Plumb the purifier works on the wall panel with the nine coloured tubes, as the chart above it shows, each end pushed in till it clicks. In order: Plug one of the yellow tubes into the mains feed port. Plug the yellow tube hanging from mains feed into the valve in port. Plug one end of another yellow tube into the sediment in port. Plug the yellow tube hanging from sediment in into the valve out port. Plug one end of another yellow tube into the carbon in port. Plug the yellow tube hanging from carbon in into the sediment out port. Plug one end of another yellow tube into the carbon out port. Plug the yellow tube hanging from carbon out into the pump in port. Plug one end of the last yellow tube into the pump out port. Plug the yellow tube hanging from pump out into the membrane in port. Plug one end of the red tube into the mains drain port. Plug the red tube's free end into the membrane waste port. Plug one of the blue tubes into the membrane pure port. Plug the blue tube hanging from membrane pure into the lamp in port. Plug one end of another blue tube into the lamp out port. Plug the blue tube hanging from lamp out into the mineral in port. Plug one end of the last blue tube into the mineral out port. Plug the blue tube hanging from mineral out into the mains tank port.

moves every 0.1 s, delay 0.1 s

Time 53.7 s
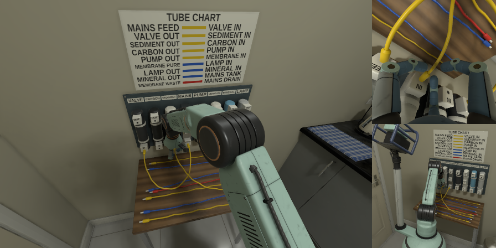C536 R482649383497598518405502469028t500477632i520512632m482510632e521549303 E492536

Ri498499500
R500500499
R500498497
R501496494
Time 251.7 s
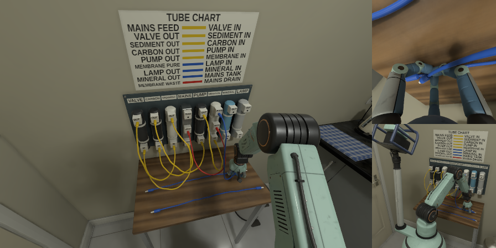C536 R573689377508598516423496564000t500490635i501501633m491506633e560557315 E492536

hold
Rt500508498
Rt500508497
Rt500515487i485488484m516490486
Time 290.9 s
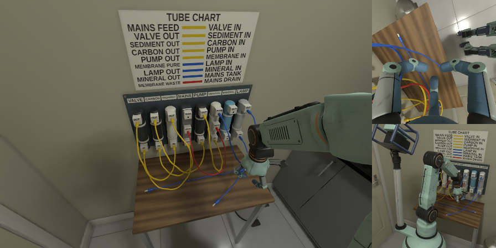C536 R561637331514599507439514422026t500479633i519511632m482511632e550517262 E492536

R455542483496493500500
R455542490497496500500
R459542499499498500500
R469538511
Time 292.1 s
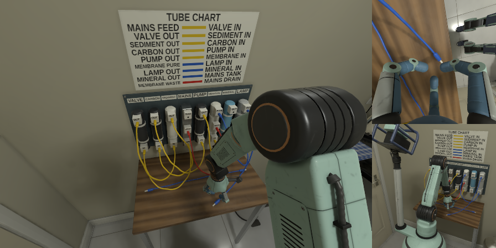C536 R537669336514599503447510416026t500479633i519511632m482511632e540532291 E492536

hold
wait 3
R502508501499499501500
R504517502499498501500
R506526503499498502500
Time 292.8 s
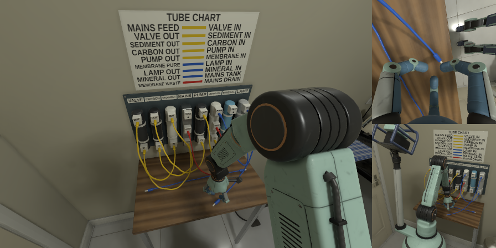C536 R538672337513599502448509415026t500479633i519511632m482511632e540534294 E492536

R507530504498497502500
R506529503
R504523501500499501500
R502516500
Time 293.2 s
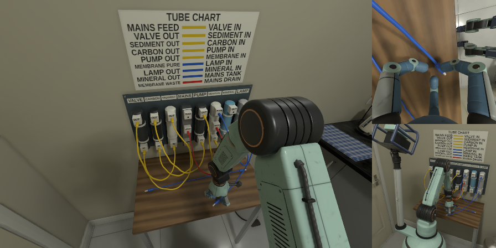C536 R541684338511599501450506414026t500479633i519511632m482511632e541542303 E492536

R501510500
R500505500
hold
R500500500
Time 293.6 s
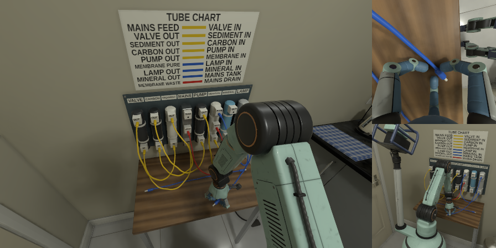C536 R541687338511599501450506414026t500479633i519511632m482511632e541544304 E492536

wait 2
R501499499t500505500i496498500m504497500
hold
Ri496498500m504497500
Rt500504500i496497500m504498500
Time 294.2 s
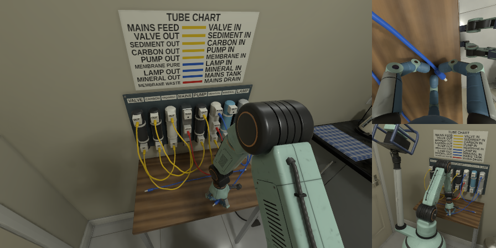C536 R541687338511599501450506414018t500483633i515509632m485508632e541544304 E492536

Ri496497500m504498500
Rt500504500i501500500m500501500
Rt500504500
R500501500t500505500i501501499m500501499
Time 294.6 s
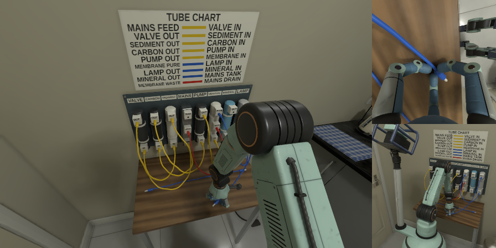C536 R541687338511599501450506414014t500488633i515508633m487508633e541544304 E492536

Rt500505500
Rt500505500
Rt500505500
Rt500505500
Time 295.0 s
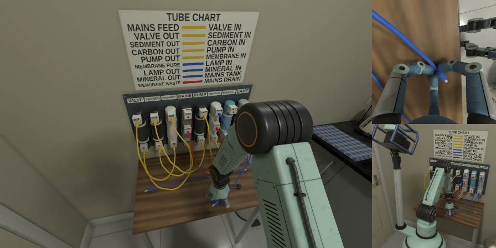C536 R541687338511599501450506414010t500494633i515509632m487508632e541544304 E492536

Rt500505500
Rt500505496i493496496m507496496
Rt500516486i478487482m521488482
Rt500524474i469481465m530483466
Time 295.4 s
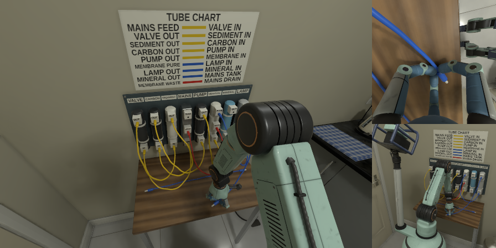C536 R541687338511599501450506414003t500498632i513509631m491505630e541544304 E492536

Rt500522478i472482470m526486472
Rt500518484i476484477m522487478
Rt500514488i480485483m518489483
Rt500512491i484487487m515491487
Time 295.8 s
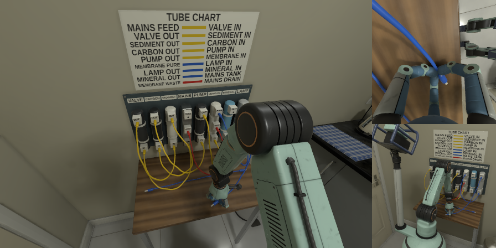C536 R541687338511599501450506414000t500500631i511509631m492505630e541544304 E492536

hold
Ri483487486
Rm516491486
Rt500514489i482487485
Rt500514488i481486484m517491485
Rt500515487i480486482m518490483
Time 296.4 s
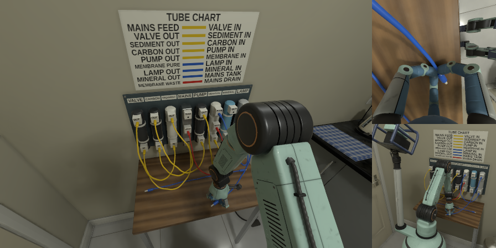C536 R541687338511599501450506414001t500499632i511509632m492504631e541544304 E492536

hold
Rt500516485i479485480m520489481
R500497500t500516486
R499493500
R498488500
R497484500t500513489i482487485m516491486
